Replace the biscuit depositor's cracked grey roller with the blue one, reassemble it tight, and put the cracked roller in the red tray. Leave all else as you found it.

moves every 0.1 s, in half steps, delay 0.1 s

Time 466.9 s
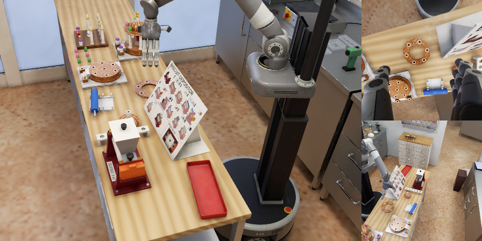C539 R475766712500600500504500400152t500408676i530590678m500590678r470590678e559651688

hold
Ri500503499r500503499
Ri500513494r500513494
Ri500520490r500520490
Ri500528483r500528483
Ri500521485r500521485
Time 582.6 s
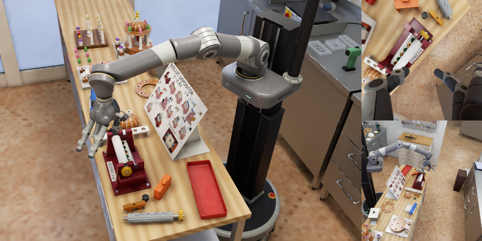C539 R439766552500600500443500418062t500457676i530625657m500542678r470624657e529682590

R447500559500520500500
R463500541500514500500
R478500524499508502500
R489500513499504502500
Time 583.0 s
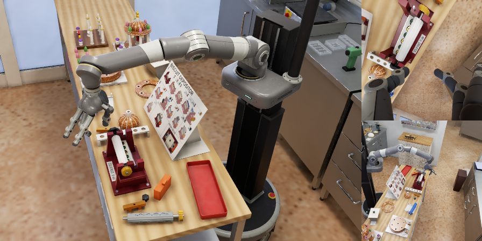C539 R428766565501600500431501427062t500457676i530625657m500542678r470624657e520688596

R493498508
R496500505
hold
hold
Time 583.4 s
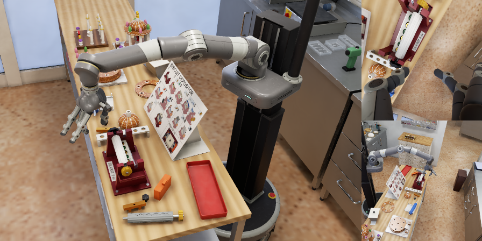C539 R426766567500600500430500429062t500457676i530625657m500542678r470624657e519688597

hold
B500500501
B500500506
B500500517
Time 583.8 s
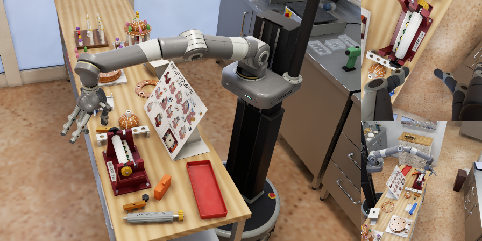C539 R426766567500600500430500429062t500457676i530625657m500542678r470624657e519688597

B500500530
R502500494 B500500541
B500500551
R503500499 B500500560
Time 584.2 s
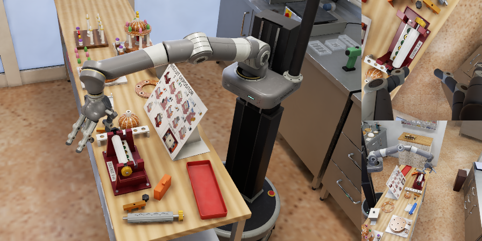C539 R434766552500600500436500423062t500457676i530625657m500542678r470624657e525688590

R503498499 B500500566
B500500571
B500500574
B500500575
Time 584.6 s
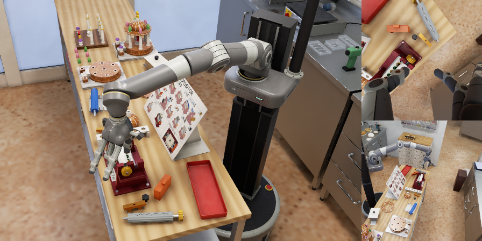C539 R460766520500600500453500412062t500457676i530625657m500542678r470624657e541688576

R502500501 B500500574
B500500570
B500500565
R497500501 B500500558
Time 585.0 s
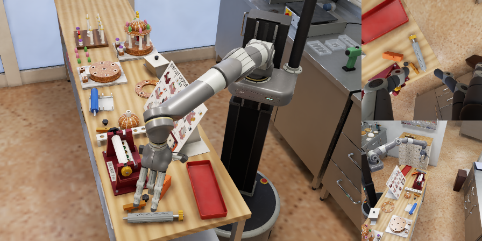C539 R496767491500600500474500403062t500457676i530625657m500542678r470624657e562688564

R497500501 B500500549
B500500539
R497500501 B500500528
R495500502 B500500516
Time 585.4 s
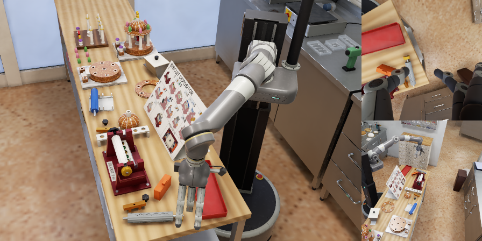C539 R524767477500600500490500401062t500457676i530625657m500542678r470624657e578688559

R495500502 B503500505
B511500500
R499500497 B520500499
B521500500
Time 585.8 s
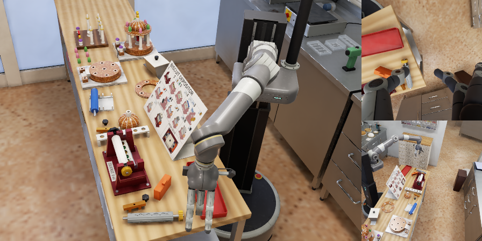C539 R528766474499600500493500400062t500457676i530625657m500542678r470624657e580688556

hold
B502500496
B499500488
B500500480
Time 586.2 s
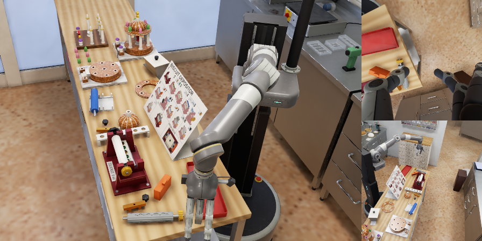C539 R527767468500600500492500400062t500457676i530625657m500542678r470624657e579688551

B500500473
R497502501500502500500 B500500466
B500500459
B500500452
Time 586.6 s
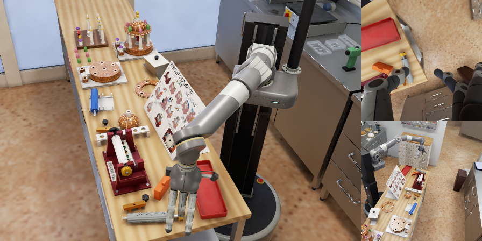C539 R512767474499600500484500401062t500457676i530625657m500542678r470624657e571688553

R498500499 B500500446
B500500441
B500500436
R499500502 B500500431
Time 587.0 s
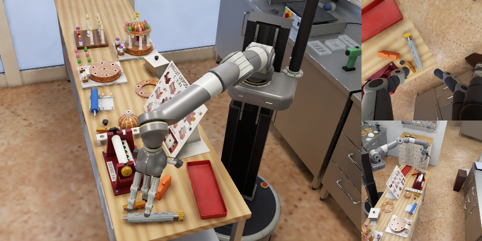C539 R484766492499600500467500405062t500457676i530625657m500542678r470624657e555688560

B500500427
B500500424
B500500422
B500500420
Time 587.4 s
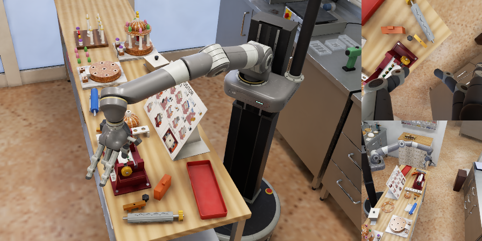C539 R450767523500600500447500415062t500457676i530625657m500542678r470624657e535688573

B500500419
R499500502 B500500419
B500500420
R500498500 B500500421
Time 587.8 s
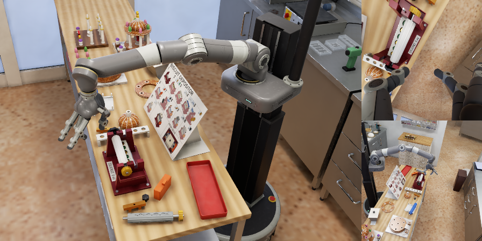C539 R425767559500600500430500429062t500457676i530625657m500542678r470624657e517688592

B500500422
B500500426
B500500429
R501500498 B500500433
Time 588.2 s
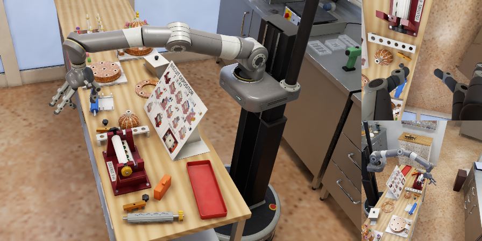C539 R407766605500600500415500448062t500457676i530625657m500542678r470624657e504688614

B500500438
B500500444
B500500450
R501500498 B500500456
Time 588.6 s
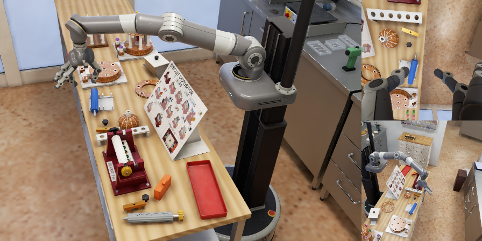C539 R401767649500600500405500468062t500457676i530625657m500542678r470624657e499688634

B500500463
B500500471
R501498496 B500500478
B500500485
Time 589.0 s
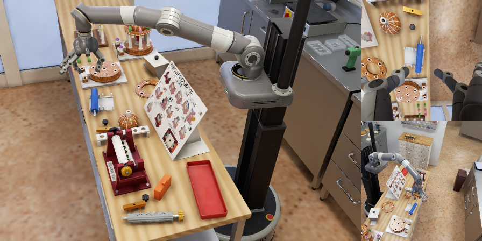C539 R402767671500600500402500478062t500457676i530625657m500542678r470624657e497688646

R500500496 B500500493
R499500497
hold
hold
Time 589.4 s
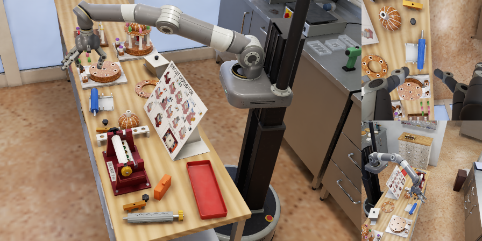C539 R403767678500600500402500482062t500457676i530625657m500542678r470624657e497688649

R501518503t500502500m500498500
R500538504t500505500m500495500
R500560506
R503576510t500501500m500499500
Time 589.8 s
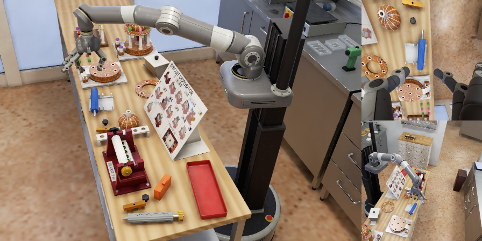C539 R403771678500600500402500482059t500458676i530625657m500540678r470624657e496689649

R503590510500502500500t500506499i500499501m500492498r500498501
R503594510t500502500i500500499m500498500r500501499
R503590510t500507499i500499501m500490498r500498502
R502578507t500499500i500501499m500502501r500502499
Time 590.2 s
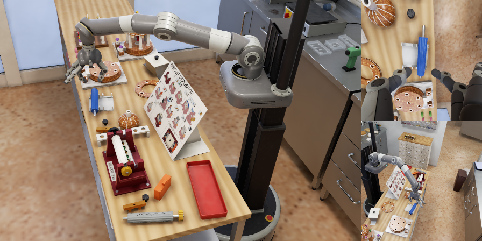C539 R403790680501600500401501483048t500463676i530624658m500534677r470623658e494697650

R501554509i500504497
R502532507i500503497
R501518503i500501499
R500512500
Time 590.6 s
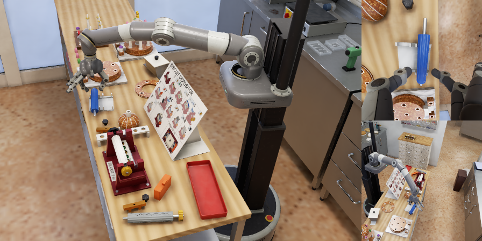C539 R403803682500600500401500483049t500463675i530624657m500535678r470624658e492703651

hold
hold
hold
R498514489498502499500
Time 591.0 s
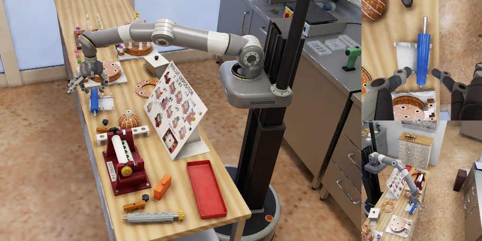C539 R403804682500600500401500483050t500462675i530625657m500535678r470624658e492704651

R495532479
R498550484
R500556494499500502500e494534493
R501550503
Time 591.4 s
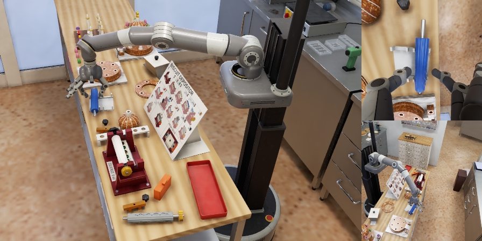C539 R403811679501600500401501484050t500462675i530625657m500536678r470624658e491708651

R499538502
R500520500
R500506500
hold
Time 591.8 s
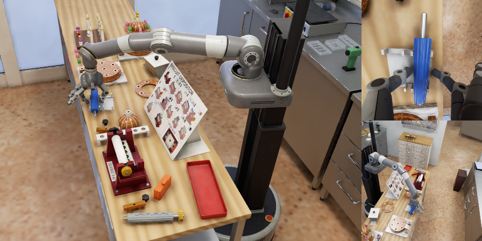C539 R403819679500600499401500484050t500462675i530625657m500536678r470624658e491714651

R500500500
Rt500503500m500496500
Rt500511500m500488500
Rm500488500
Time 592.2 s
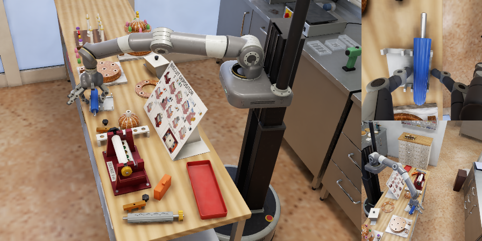C539 R403819679500600499401500484047t500463675i530625657m500534678r470624658e491714651

Rt500511500m500488500
Rt500500501m500499500
Rt500506498i500497502m500489496r500499500
Rt500514495i500494505m500478491r500496504
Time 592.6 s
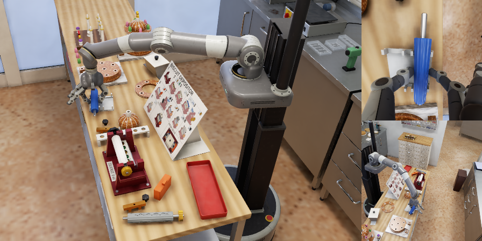C539 R403819679500600499401500484035t500469677i530624657m500527679r470623658e491714651

Rt500520493i500493506m500471488r500493506
R500496500i500492506r500492506
R500482500t500520493i500492506m500471488r500492506
R500468500i500492506r500493505
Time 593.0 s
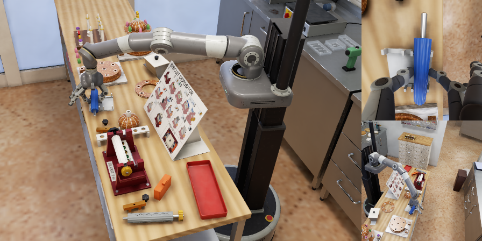C539 R403819679500600499401500484032t500470676i530616664m500525678r470614666e491714651

R500464500i500492505r500493505
R500470500i500492505
R500480500i500492505
R500486500i500492505r500500499
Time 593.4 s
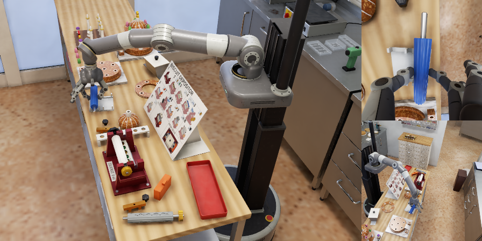C539 R403813679500600499401500484032t500470676i530606671m500525678r470607671e491709650

hold
Rr500500499
Rr500494503
Rr500492505
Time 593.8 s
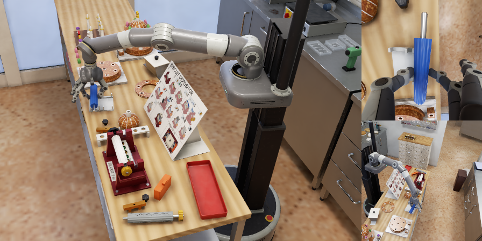C539 R403812679500600499401500484032t500470676i530600675m500525678r470607670e491709650

R501494498r500492504
R506484490501500503500
R512470479500500506500
R521454463498498510500r500497501
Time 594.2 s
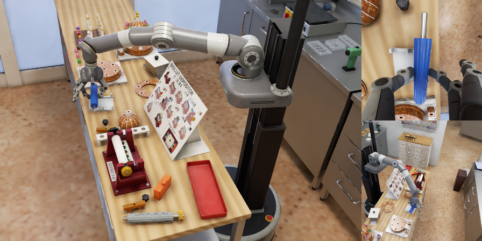C539 R404810677498600499401498484032t500470676i530599675m500525678r470597675e492706649

R527442453498498512500
R532432444497498514500
R535426438497498514500
R535422436497498514500
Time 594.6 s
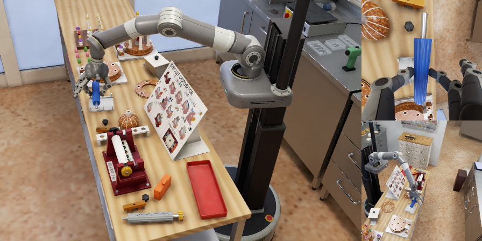C539 R410797666488599497402487483032t500470676i530599675m500525678r470595676e499685639

R535424436497496514500
R535426438497496514500e564420467
R535426438495498513500e567428470
R536434435495498513500
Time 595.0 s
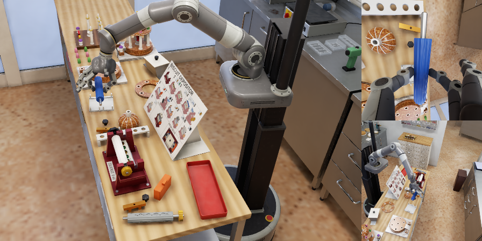C539 R417780652476597494405475481032t500470676i530599675m500525678r470595676e513665631

R539444432496498516500
R542460424495496518500
R544476419495496518500
R548490416495496518500
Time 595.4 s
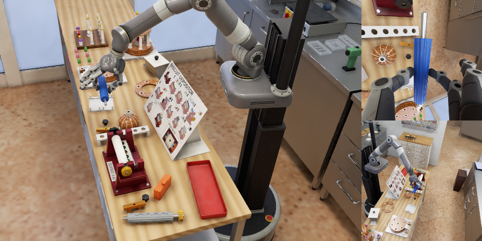C539 R426769636463592489410462480032t500470676i530599675m500525678r470595676e529650628

R549496412495496518500
R550498410495498519500
R547500413495498519500
R535500438497498514500
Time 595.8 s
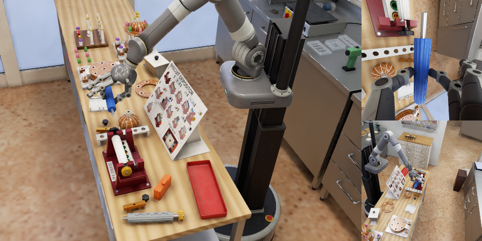C539 R436769615450585485417448480032t500470676i530599675m500525678r470595676e541641629

R522500466497498507500
R515500473498498506500
R516502476499498504500
R516498474498498506500e488498549
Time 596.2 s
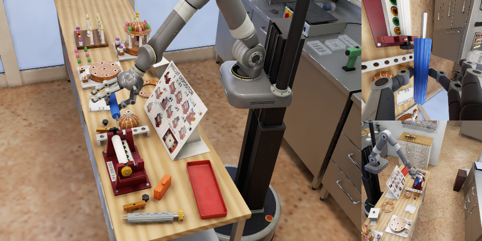C539 R441769607445582484421442480032t500470676i530599675m500525678r470595676e543639635

R515498473498498506500e485498554
R520496465499498508500e489502541
R535498438497498514500e489504524
R543498418495496519500e486508508
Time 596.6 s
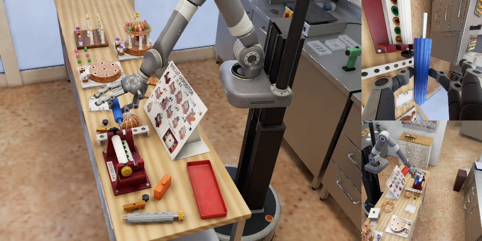C539 R445769599440578482424438479032t500470676i530599675m500525678r470595676e540638644

R547500411495496519500e482512491
R550500410495496519500e482514476
R550500410494496521500e480518462
R544506419495496519500
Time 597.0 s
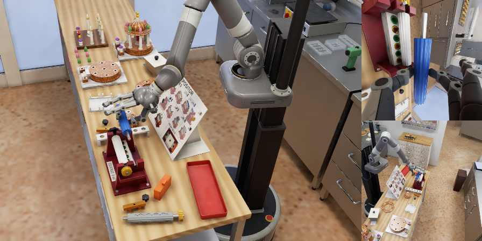C539 R454769582431569478434428480032t500470676i530599675m500525678r470595676e537641642

R531520443498496512500
R515528472497498507500
R505528491499500504500
R503522499
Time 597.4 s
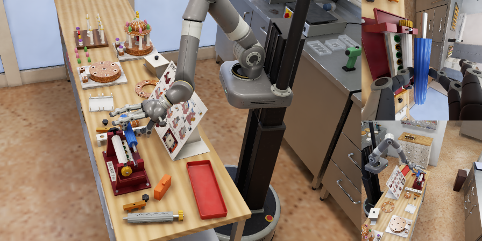C539 R461774568425561475442420482032t500470676i530599675m500525678r470595676e531646634

R502512501
R502506501
hold
R499500502
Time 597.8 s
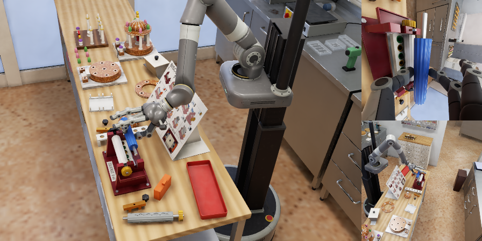C539 R462776568424560475443420481032t500470676i530599675m500525678r470595676e528649633

hold
hold
R503510499
R504522495
R503530493
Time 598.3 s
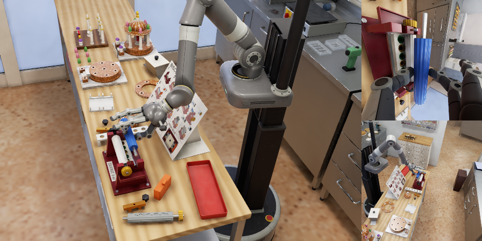C539 R462778568424561475442420481032t500470676i530599675m500525678r470595676e527650633

R503532493501498503500
R504526495
R503516497
R503510497
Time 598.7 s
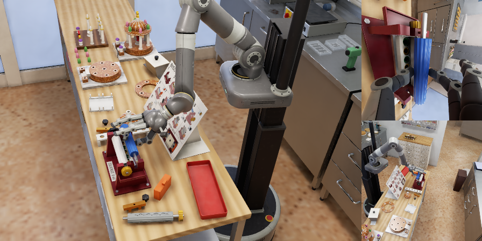C539 R462785567424560474444420480032t500470676i530599675m500525678r470595676e521655629

R503506499
hold
hold
hold
hold
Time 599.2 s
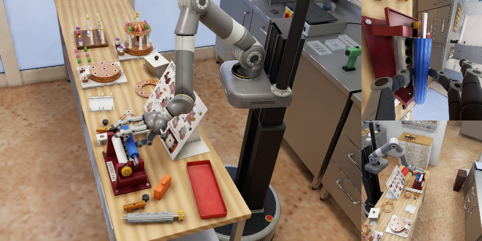C539 R463786566424560474444420480032t500470676i530599675m500525678r470595676e520657629

R502500501499498497500
Re496502511
R499500502500500500500
R500502500
R503506499
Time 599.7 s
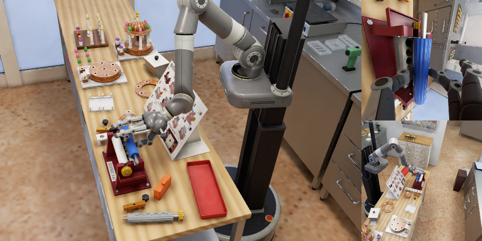C539 R463787566425561474443420480032t500470676i530599675m500525678r470595676e519657630

R502508501
R500508500
R500508500
R500508500
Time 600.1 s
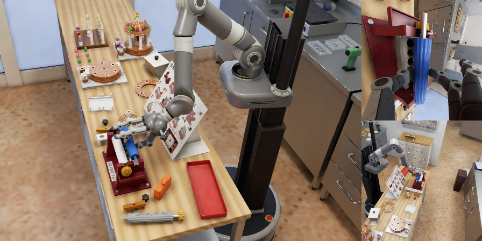C539 R463789566425560474443420480032t500470676i530599675m500525678r470595676e518659629

R502508501
R502508501
R502510501
R500508500
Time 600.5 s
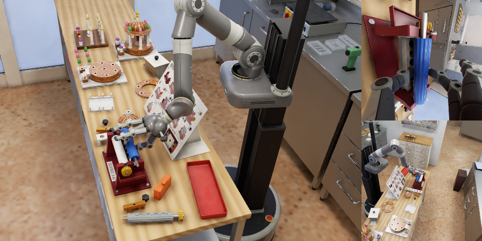C539 R463791566425560474443420480032t500470676i530599675m500525678r470595676e517661629

R500508500
R502508501
R501510503
R501510503
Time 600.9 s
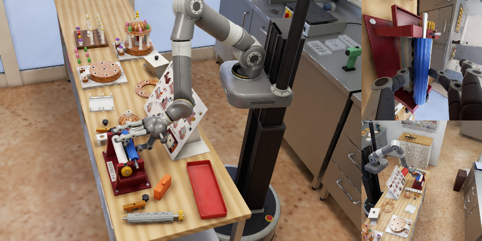C539 R463793566425560474443420480032t500470676i530599675m500525678r470595676e515663628

R502508501
R502508501
R502508501
R502508501
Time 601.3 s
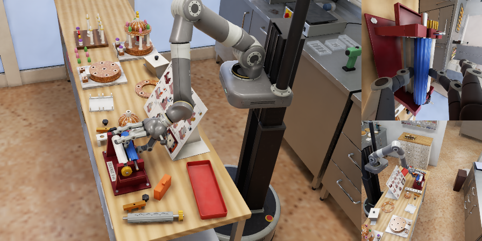C539 R463795566425560474443420480032t500470676i530599675m500525678r470595676e514665627

R502508501t500520493m500472489
R502508501
R502506501
hold
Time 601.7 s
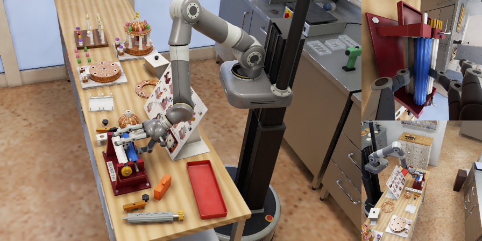C539 R463798566425560474443420480032t500470676i530599675m500525678r470595676e513667627

hold
Rt500510497m500485496
Rt500499500m500499500
Rt500498500m500501500
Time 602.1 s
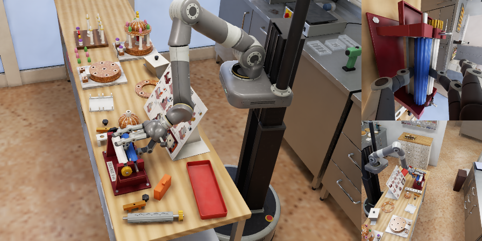C539 R463798566425560474443420480032t500470676i530599675m500526678r470595676e512667626

R502498501t500497500m500502499
R504498501t500496500m500503499
R506496502t500492500i500507496m500509500r500508496
R513488505t500494500i500514491r500516491
